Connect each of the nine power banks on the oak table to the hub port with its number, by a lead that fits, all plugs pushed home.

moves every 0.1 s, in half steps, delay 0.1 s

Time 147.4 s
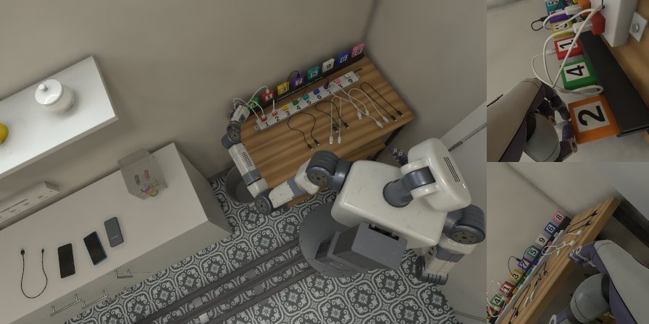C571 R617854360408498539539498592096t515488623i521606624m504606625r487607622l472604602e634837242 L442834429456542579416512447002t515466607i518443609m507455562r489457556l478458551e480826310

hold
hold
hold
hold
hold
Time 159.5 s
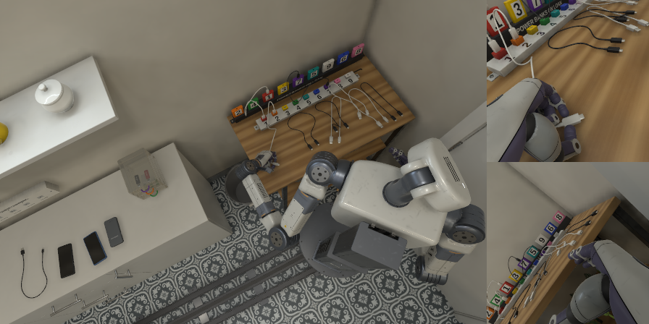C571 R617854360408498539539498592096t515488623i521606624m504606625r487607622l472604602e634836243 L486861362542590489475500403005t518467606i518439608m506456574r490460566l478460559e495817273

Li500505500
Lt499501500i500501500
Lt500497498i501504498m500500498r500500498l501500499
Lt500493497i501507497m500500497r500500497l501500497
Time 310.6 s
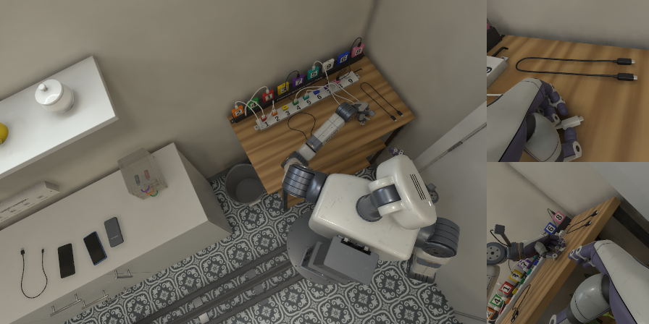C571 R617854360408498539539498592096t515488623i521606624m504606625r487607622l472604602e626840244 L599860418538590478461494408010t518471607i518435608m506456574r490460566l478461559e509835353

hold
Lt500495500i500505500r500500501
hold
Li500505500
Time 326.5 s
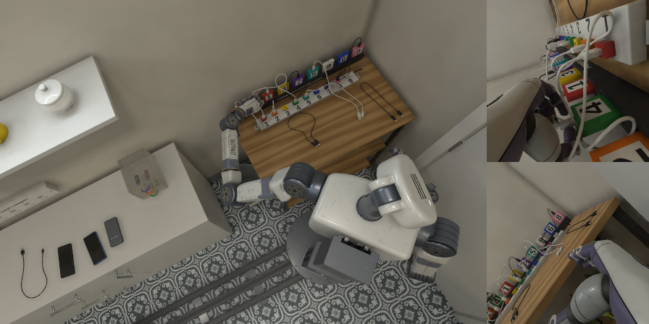C571 R617854360408498539539499592096t515488623i521606624m504606625r487607622l472604602e626840244 L462832439494543590400499494010t517471607i518435608m506457572r490460565l478461558e445814316

L521464447463502496500i500501500
L544464443454504494500
L581480463455510493500t499499500
L609500486464516491500t499498500e475450554
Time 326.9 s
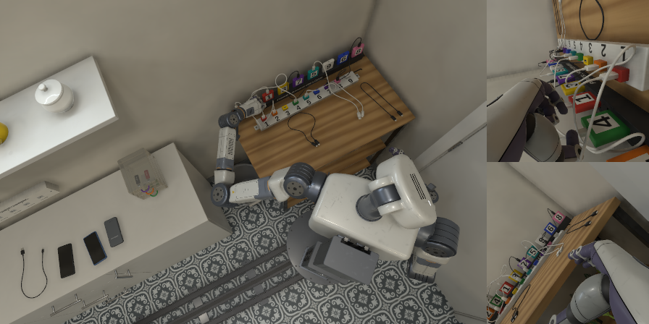C571 R617854360408498539539498592096t515488623i521606624m504606625r487607622l472604602e626840244 L466827429496562579400500495015t518475607i518434608m506457574r490460566l479461560e436802313

L625512501470522491500t499497500
L626514506472524492500
L629514506472524492500
L624514507472524494500e503440611
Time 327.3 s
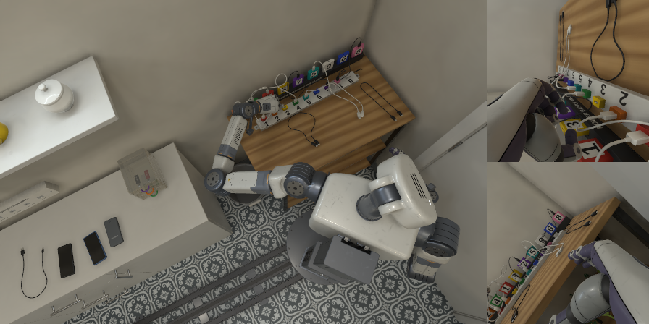C571 R617854360408498539539499592096t515488623i521606624m504606625r487607622l472604602e626840244 L489829427509578562400506508013t517473607i518434608m506457574r490460566l479461560e433793326

L603512506476520496500e505432601
L579508505483514498500e510442582
L564508502486508499500e515464563
L561506502486506499500e526508551
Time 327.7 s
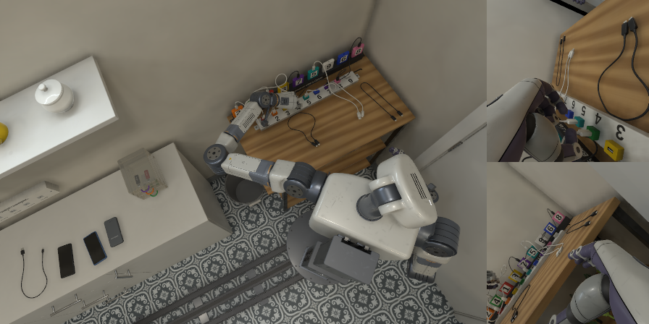C571 R617854361408498539539499592096t515488623i521606624m504606625r487607622l472604602e626840244 L510832428518586547402510519012t517472607i518434608m506457574r490460566l479461560e434781346

L569508503483504501500e544564544
L586510504478504502500e564598546
L599510507477502503500e578592558
L613510509474498506500
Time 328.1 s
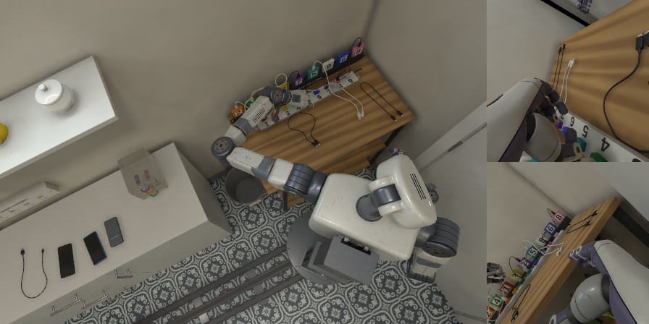C571 R617854360408498539539498592096t515488623i521606624m504606625r487607622l472604602e626840244 L524834427519591536403512521012t517472607i518434608m506457574r490460566l479461560e442790355

L624512507469492510500
L633512508466486512500
L634514509465480513500
L633514508463478512500
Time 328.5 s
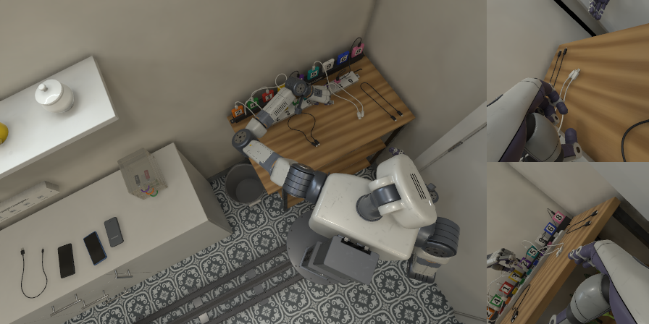C571 R617854360408498539539498592096t515488623i521606624m504606625r487607622l472604602e626840244 L547836428512598517402510514012t517472607i518434608m506457574r490460566l479461560e462802370

L633516508462476510500
L630520507464478509500
L623528508461480506500
L604550508456486503500
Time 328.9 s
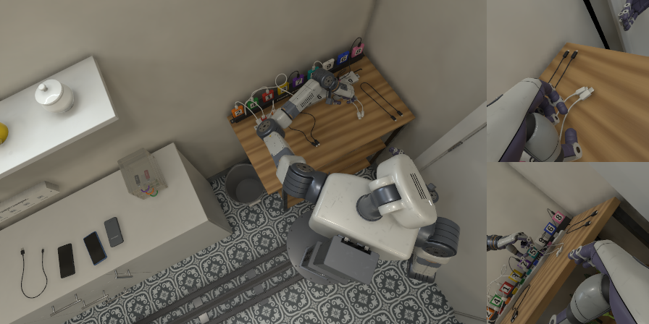C571 R617854360408498539539499592096t515488623i521606624m504606625r487607622l472604602e626840244 L573840429503600492400503498012t517472607i518434608m506457574r490460566l479461560e488806382

L577570509453490500500
L545574507460494499500
L517560505470496498500
L500534503485498497500
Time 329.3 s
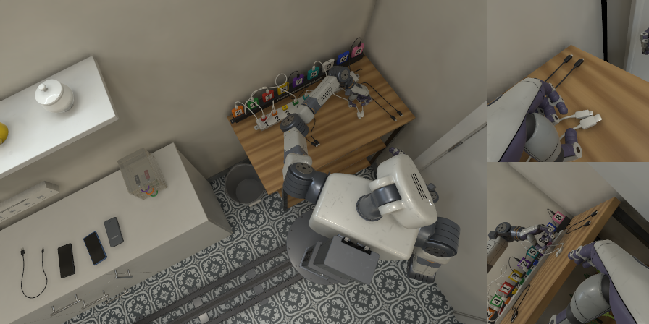C571 R617854360408498539539499592096t515488623i521606624m504606625r487607622l472604602e626840244 L590851429504593463401500490012t517472607i518434608m506457574r490460566l479461560e512806385

hold
L498502501500500500500
hold
hold
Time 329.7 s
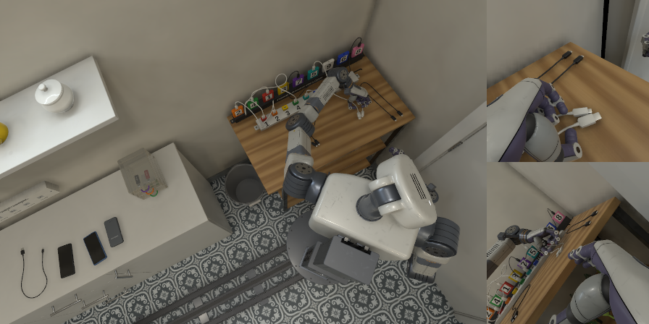C571 R617854360408498539539498592096t515488623i521606624m504606625r487607622l472604602e626840244 L590855429505590456401500489012t517472607i518434608m506457574r490460566l479461560e516806385

L499500498t500502500i500498500
L492500491t498514502i498487502
L486500480t498514503i498486503
L483500473
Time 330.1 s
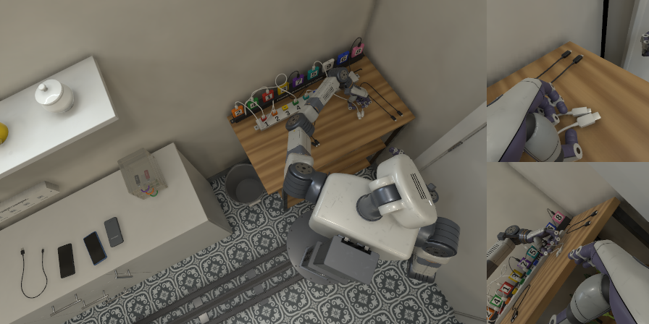C571 R617854360408498539539499592096t515488623i521606624m504606625r487607622l472604602e626840244 L590855428505590456401500489017t517475607i517430608m506457574r490460566l479461560e515806385

L483500470i499496501
L483500473
L485502476
L490502485500500500500
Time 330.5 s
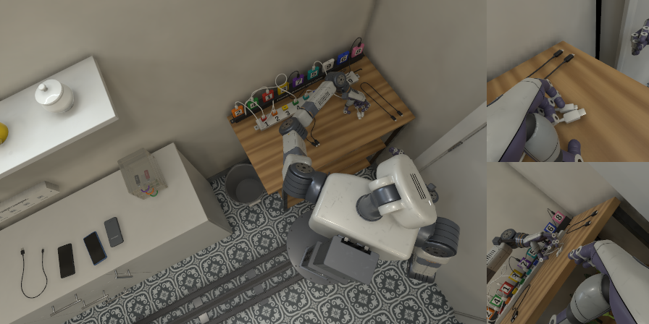C571 R617854360408498539539498592096t515488623i521606624m504606625r487607622l472604602e626840244 L586855423505590457401500489033t516486610i515420611m506457574r490460566l479461560e508810382

hold
hold
hold
L500510500
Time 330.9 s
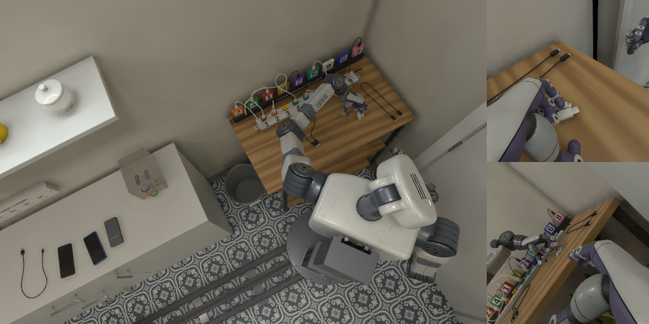C571 R617854360408498539539499592096t515488623i521606624m504606625r487607622l472604602e626840244 L585856421505590457401500489033t515486610i515420611m506457574r490460566l479461560e505812381

L497520500
L489522499
L479512499
L467510498
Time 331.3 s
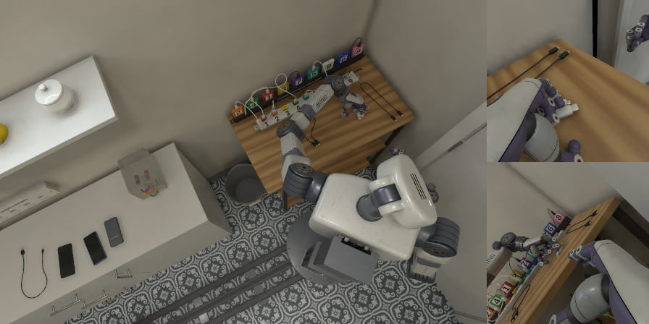C571 R617854360408498539539498592096t515488623i521606624m504606625r487607622l472604602e626840244 L584858421505590457401501489034t515486610i516419610m506457574r490460566l479461560e505812381

L465510498
L475510497
Li499501501
L499506498
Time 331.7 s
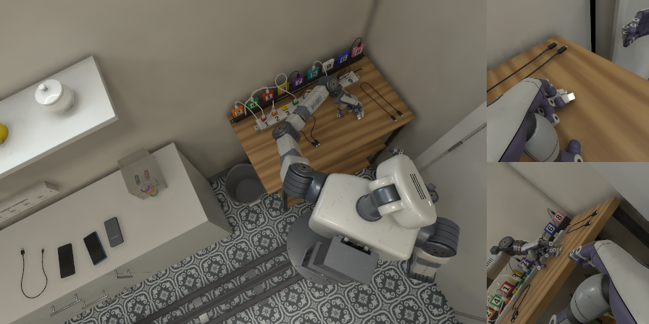C571 R617854360408498539539498592096t515488623i521606624m504606625r487607622l472604602e626840244 L579858421505590457401501489033t515486610i516420610m506457574r490460566l479461560e501813380

hold
hold
L505486503t501493497i501507498
L510474510t502489497i502510498
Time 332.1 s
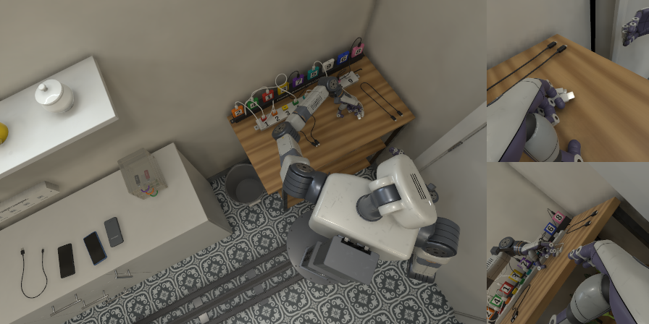C571 R617854360408498539539498592096t515488623i521606624m504606625r487607622l472604602e626840244 L579859421505590457401500489033t516486610i515421610m506457574r490460566l479461560e500813380

L516474520
L517486527t501491499i501507499
L517496530t499502499i500503498l500500499
L516498529t500498498i501507497m500500498r500500498l500500498
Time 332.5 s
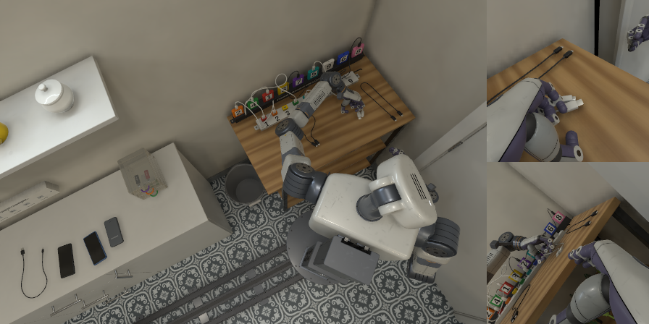C571 R617854360408498539539498592096t515488623i521606624m504606625r487607622l472604602e626840244 L582855425505590456401500489015t517474607i517432608m506457574r490460566l479461560e504811382

L509500521t500502500i500501500m499500500r501500500l500500499
Lt501498500m500500501r500500501l500500501
Li500500501m500500501r500500501l500500501
Lt500493498i501507497m500500498r500500498l500500499
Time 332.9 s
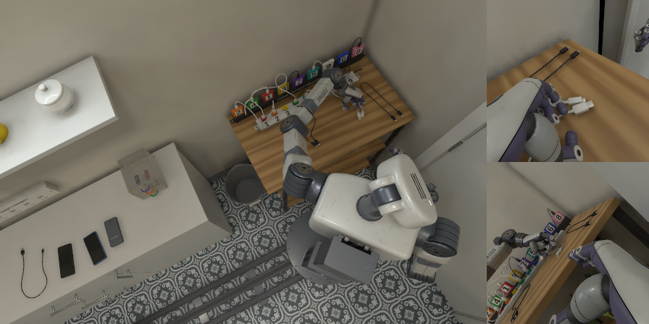C571 R617854360408498539539499592096t515488623i521606624m504606625r487607622l472604602e626840244 L584855428505590456401500489015t517475606i517434608m506457574r490460566l479461559e509808384

Lt500498500i499500500m500499500r499500500l501500500
Li500498501r500500501
Lm500500501r500500501l500500501
Lt499511501i499487500
